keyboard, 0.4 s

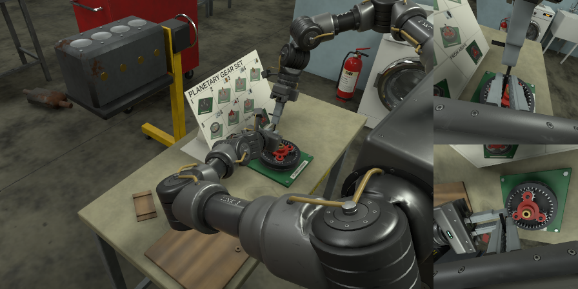R 200 641 896, -21 92 -32, 49 38 78, 5. L 192 678 876, 49 38 79, 85 0 -53, 13. Base. Camera 821, 1 64 77, 100 -1 0

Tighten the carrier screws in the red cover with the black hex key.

R> x4 L> a3 r2 s6 z6
